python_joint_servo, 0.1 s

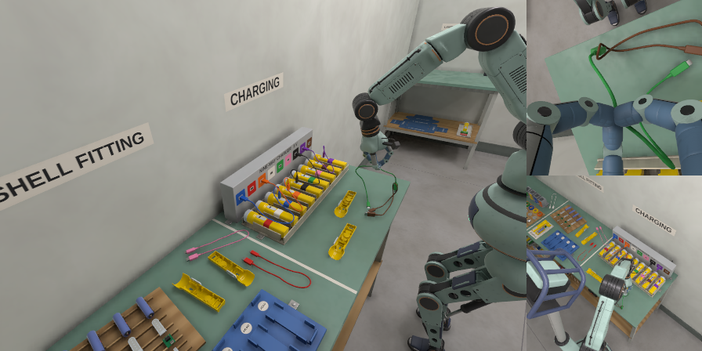R joints -21 28 100 -11 66 -12, 386 120 141, -28 -24 -93, 71 60 -37, 0, tips 0 -5 133, 7 3 131, -7 2 131. Torso joints 268. Base. Camera 194 1087 679, 52 -67 -53, -81 -59 -4
arm.servo_j([-0.365, 0.485, 1.749, -0.189, 1.144, -0.217])
arm.gripper.move(0.000)
arm.move_thumb(0.000, -0.005, 0.133)
arm.move_index(0.007, 0.003, 0.131)
arm.move_middle(-0.007, 0.002, 0.131)
torso.move(0.268)
base.move(0.000, 0.000, 0.000)

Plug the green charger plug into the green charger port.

arm.servo_j([-0.333, 0.534, 1.752, -0.198, 1.089, -0.226])
arm.move_thumb(0.000, 0.003, 0.125)
arm.move_index(-0.006, -0.003, 0.121)
arm.move_middle(0.006, -0.004, 0.121)
